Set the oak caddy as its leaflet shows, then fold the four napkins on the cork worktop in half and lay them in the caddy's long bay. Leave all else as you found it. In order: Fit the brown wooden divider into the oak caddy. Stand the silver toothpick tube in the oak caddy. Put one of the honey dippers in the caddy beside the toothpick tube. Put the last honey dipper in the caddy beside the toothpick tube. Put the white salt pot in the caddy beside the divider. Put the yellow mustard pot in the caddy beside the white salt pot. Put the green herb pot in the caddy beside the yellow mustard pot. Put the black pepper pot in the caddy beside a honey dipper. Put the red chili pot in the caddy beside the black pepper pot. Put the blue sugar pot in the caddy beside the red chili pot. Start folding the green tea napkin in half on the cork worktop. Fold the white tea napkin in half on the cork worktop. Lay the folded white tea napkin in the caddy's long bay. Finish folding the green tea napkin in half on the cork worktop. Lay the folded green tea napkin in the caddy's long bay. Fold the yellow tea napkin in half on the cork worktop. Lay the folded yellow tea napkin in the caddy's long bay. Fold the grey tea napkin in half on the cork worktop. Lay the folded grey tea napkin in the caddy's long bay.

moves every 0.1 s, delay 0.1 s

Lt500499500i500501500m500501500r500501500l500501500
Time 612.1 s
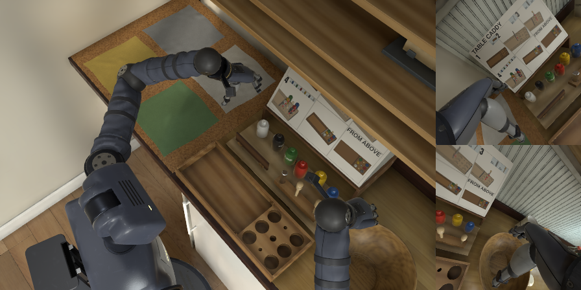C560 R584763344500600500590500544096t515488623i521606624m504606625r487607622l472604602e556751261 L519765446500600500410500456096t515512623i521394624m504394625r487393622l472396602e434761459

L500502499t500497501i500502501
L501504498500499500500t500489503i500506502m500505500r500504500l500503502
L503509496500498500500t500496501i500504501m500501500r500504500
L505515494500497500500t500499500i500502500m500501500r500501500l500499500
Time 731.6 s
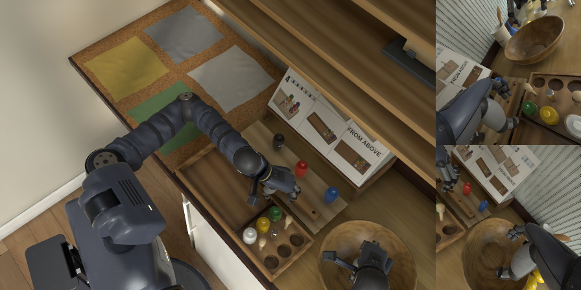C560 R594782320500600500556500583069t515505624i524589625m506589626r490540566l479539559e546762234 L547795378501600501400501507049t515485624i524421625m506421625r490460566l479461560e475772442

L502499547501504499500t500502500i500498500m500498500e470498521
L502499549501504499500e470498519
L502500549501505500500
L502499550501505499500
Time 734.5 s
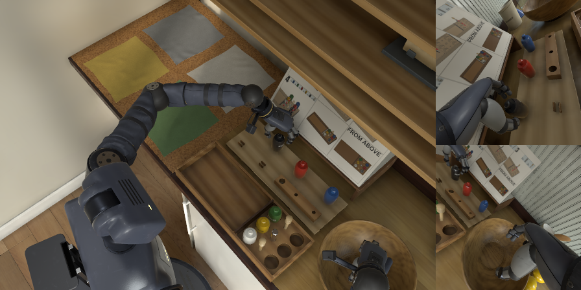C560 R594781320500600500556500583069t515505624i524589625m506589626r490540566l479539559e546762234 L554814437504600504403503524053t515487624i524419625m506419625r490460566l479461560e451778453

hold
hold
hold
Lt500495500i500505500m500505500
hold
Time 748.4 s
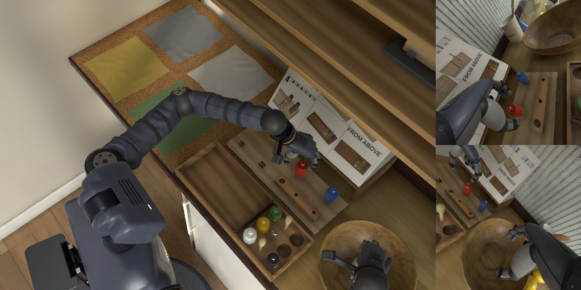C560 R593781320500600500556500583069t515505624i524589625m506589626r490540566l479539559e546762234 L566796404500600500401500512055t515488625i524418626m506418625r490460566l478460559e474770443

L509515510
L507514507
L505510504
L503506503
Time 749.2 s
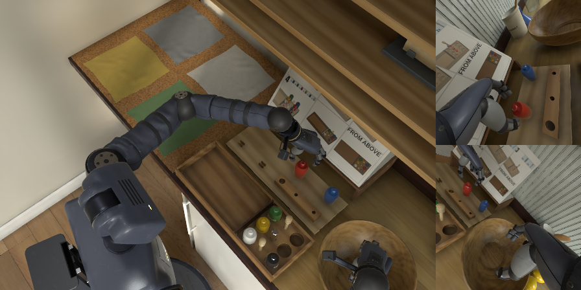C560 R594781320500600500556500583069t515505624i524589625m506589626r490540566l479539559e546762234 L571804410500600500401500512055t515488625i524418626m506418625r490460566l478460559e474774442

L499501500
L499503500
L500508500
L500511501t500499500i499501500m500501500
L500514500
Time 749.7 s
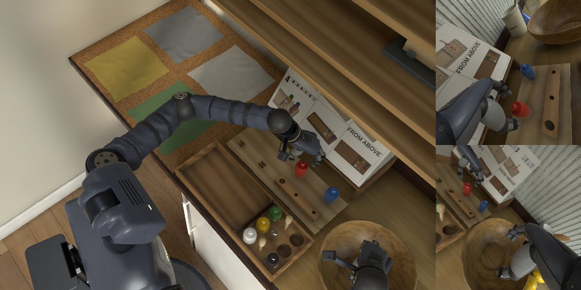C560 R593781320500600500556500583069t515505624i524589625m506589626r490540566l479539559e546762234 L571806410500600501401500512055t515488625i524418626m506418625r490460566l478460559e474775442

L500516500
L500515500t500495500i500503500m500502500r500500499l501500499
L499513500t500499500i500501500m500501500r500501500l501501500
L499509500r500500501
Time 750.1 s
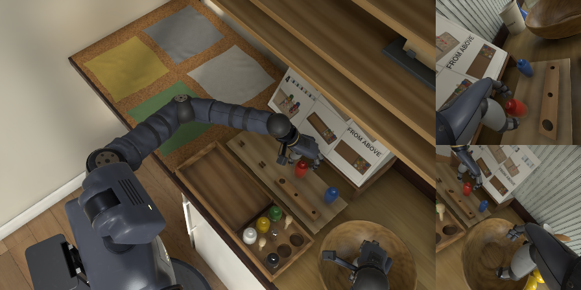C560 R594781320500600500556500583069t515505624i524589625m506589626r490540566l479539559e546762234 L571813410500600500401500512050t515485625i523421626m506420625r490460566l479461559e473778442

L500505500i500499500r500500501l500500501
L500502500
L500501500
hold
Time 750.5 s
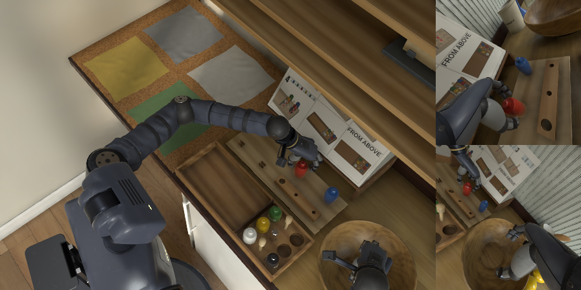C560 R594781320500600500556500583069t515505624i524589625m506589626r490540566l479539559e546762234 L571815410500600500401500512051t515486625i523420626m506420625r490460566l479461560e473779442

hold
Lt500496500i500504500m500504500
Lt500495500i500505500m500505500
Lt500495500i500505500m500505500
Lt500495500i500505500m500505500
Lt500495500i500505500m500505500
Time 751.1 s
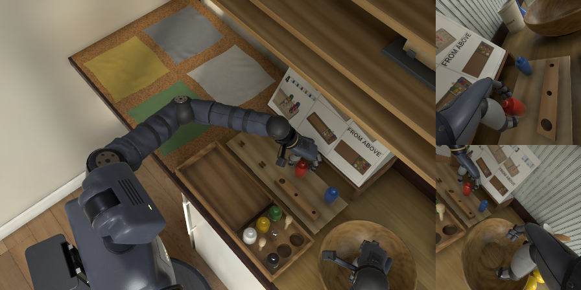C560 R594781320500600500556500583069t515505624i524589625m506589626r490540566l479539559e546762234 L571815410500600500401500512042t515482625i523425626m506425625r490460566l479461560e473779442

Lt500495500i500506500m500505500
Lt500497499i500502499m500501499
Lt501490498i500504499m500504499r500500498l500500498
Lt501483496i499507498m500506497r500500497l501500497
Lt502482496i499508499m500508498r500500497
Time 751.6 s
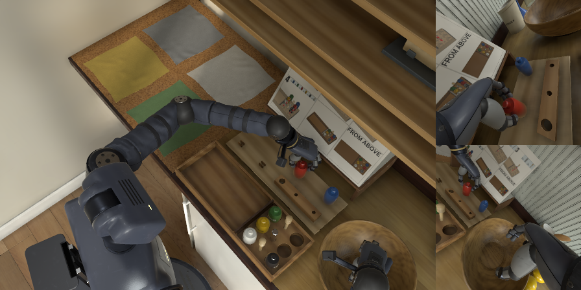C560 R594782320500600500556500583069t515505624i524589625m506589626r490540566l479539559e546762234 L571815410500600500401500512037t515479625i524428625m506428625r490460566l478461559e473779442

Lt501482496i499510498m500509497r500500497l501499497
Lr500500497
Lr500500497l500500498
Lr500500497l500500498
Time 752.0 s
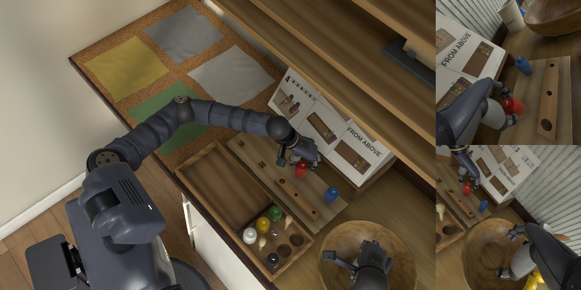C560 R594781320500600500556500583069t515505624i524589625m506589626r490540566l479539559e546762234 L571815410500600500401500512035t515478624i524428625m507428625r490460562l479460556e473779442

hold
Lr500499497l500499498
L500497500
L500495500
L499491500t502482496r500499498l500499498
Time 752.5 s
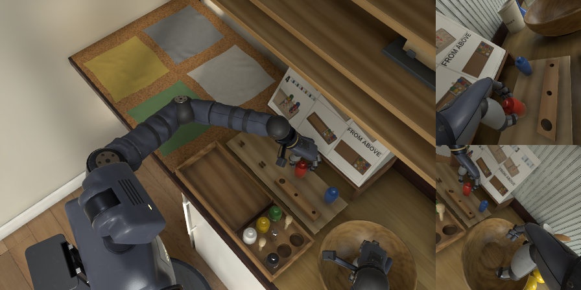C560 R594782320500600500556500583069t515505624i524589625m506589626r490540566l479539559e546762234 L571814410500600500401500512035t515478624i524429625m507428625r490459558l479459553e473779442

L499486499
L499480499
L498476498r499498499
L496473496e501484503
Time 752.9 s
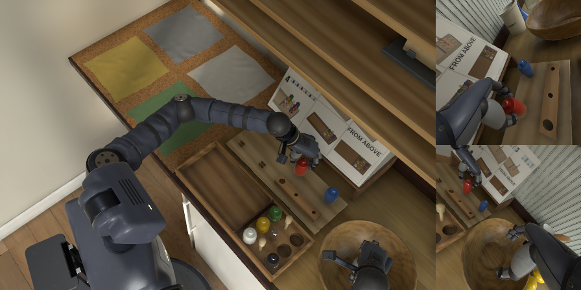C560 R594782320500600500556500583069t515505624i524589625m506589626r490540566l479539559e546762234 L571809410500600500401500512035t515478624i524429625m507428625r490458556l478458551e473777442

L495471494
L496474487
L498478479
L501486468
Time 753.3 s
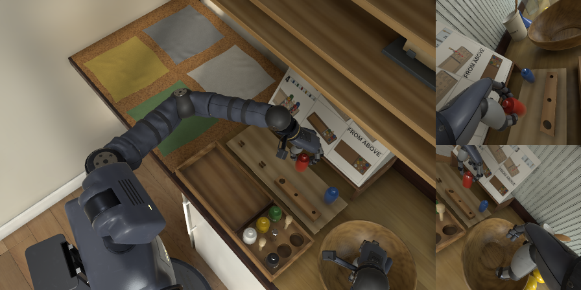C560 R593781320500600500556500583069t515505624i524589625m506589626r490540566l479539559e546762234 L569796406500600500401500512035t515478624i524429625m507428625r490457556l478458551e476770442

L504492459
L506497453
L506499451
L505499450
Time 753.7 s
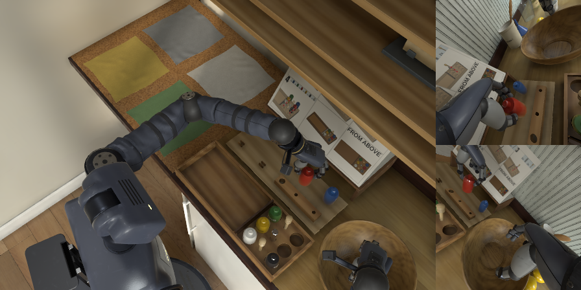C560 R594782320500600500556500583069t515505624i524589625m506589626r490540566l479539559e546762234 L571793388500600501401500512035t515478624i524429625m507428625r490457556l478458551e485769434

L504499450e521496476
L500500451e519494477
L495499452
L487499455
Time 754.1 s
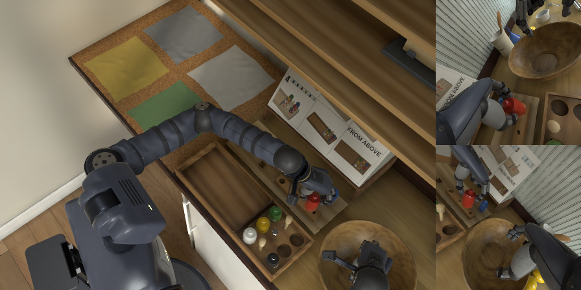C560 R594782320500600500556500583069t515505624i524589625m506589626r490540566l479539559e546762234 L572793370500600501401500512035t515478624i524429625m507428625r490457556l478458551e491767426

L479499459
L472500464499500500500
L469500469
L470502475
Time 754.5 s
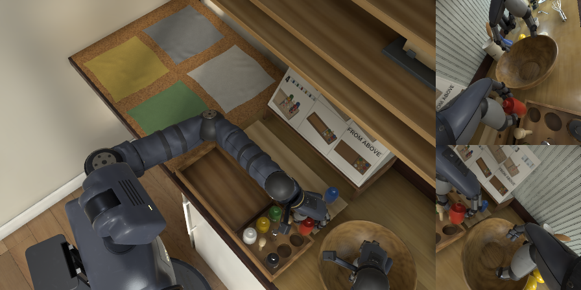C560 R594781320500600500556500583069t515505624i524589625m506589626r490540566l479539559e546762234 L562793350500600500401500512035t515478624i524429625m507428625r490457556l478458551e496768419

L474505479
L481510486
L488514492
L495518497
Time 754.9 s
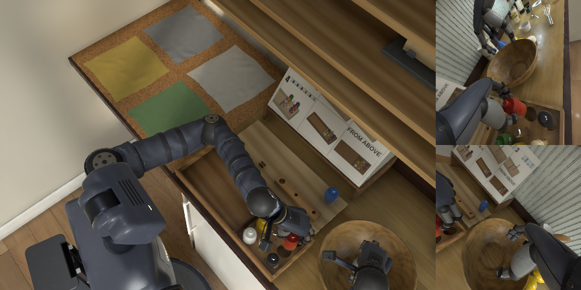C560 R594781320500600500556500583069t515505624i524589625m506589626r490540566l479539559e546762234 L553796342500600500401500512035t515478624i524429625m507428625r490457556l478458551e497770417

L498520499e497508503
L500518501
L500515500
L500511500
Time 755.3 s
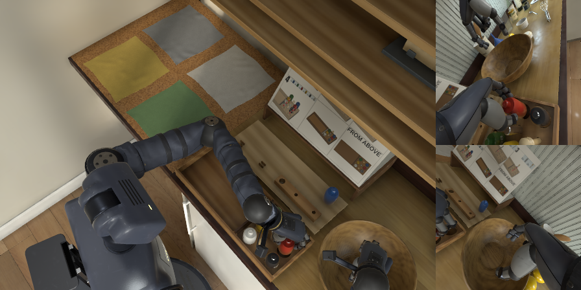C560 R594781320500600500556500583069t515505624i524589625m506589626r490540566l479539559e546762234 L552804341500600500401500512035t515478624i524429625m507428625r490457556l478458551e496774418

L500506500
L500502500
hold
hold
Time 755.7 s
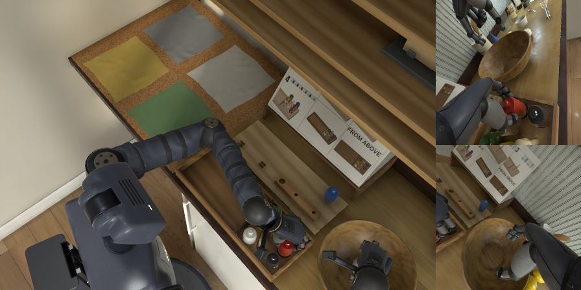C560 R594782320500600500556500583069t515505624i524589625m506589626r490540566l479539559e546762234 L552807341500600500401500512035t515478624i524429625m507428625r490457556l478458551e496775418

L499500500
L500501500
L500502500
L500502500
L500503500
L500504500
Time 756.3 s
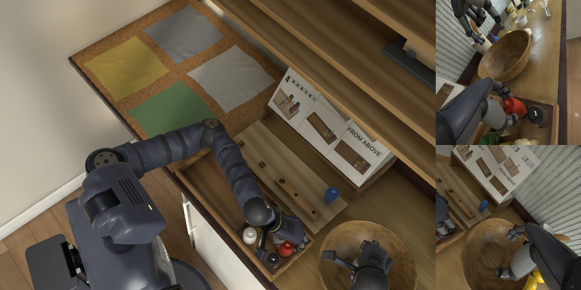C560 R594782320500600500556500583069t515505624i524589625m506589626r490540566l479539559e546762234 L552808341500600500401500512035t515478624i524429625m507428625r490457556l478458551e495776418

L499504501
L499503501
L500502500
L500501500
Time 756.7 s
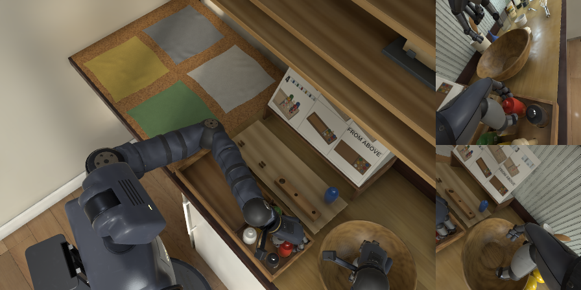C560 R594782320500600500556500583069t515505624i524589625m506589626r490540566l479539559e546762234 L552810342500600500401500512035t515478624i524429625m507428625r490457556l478458551e495777418

hold
Lt503482496m499508498
hold
hold
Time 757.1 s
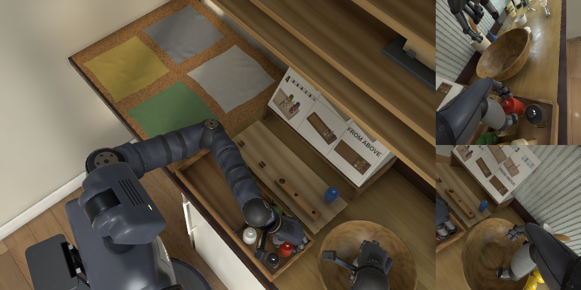C560 R594782320500600500556500583069t515505624i524589625m506589626r490540566l479539559e546762234 L552810342500600500401500512035t516478624i524429625m506428625r490457556l478458551e495777418

L500501500
hold
L500503500
L499505500
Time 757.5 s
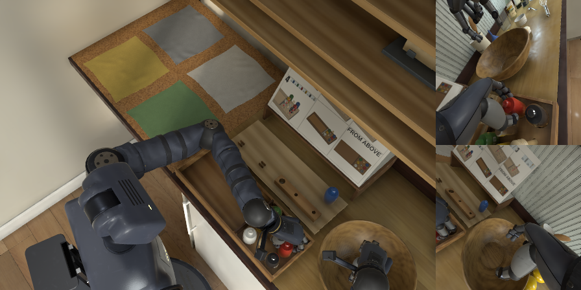C560 R594782320500600500556500583069t515505624i524589625m506589626r490540566l479539559e546762234 L552810342500600500401500512035t516478624i524428625m506429625r490457556l478458551e495777418

L499506500
L500506500t500482496
L500506500
L500506500
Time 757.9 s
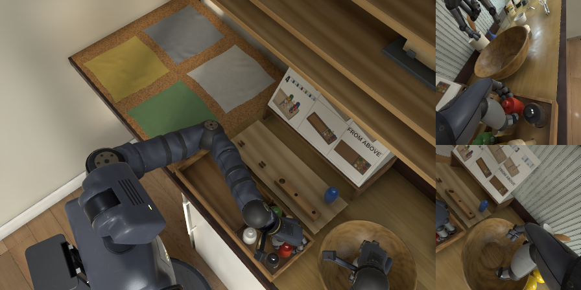C560 R594781320500600500556500583069t515505624i524589625m506589626r490540566l479539559e546762234 L552813342500600500401500512035t516478624i524429625m506429625r490457556l478458551e494779418

L500504500
L500502500
hold
hold
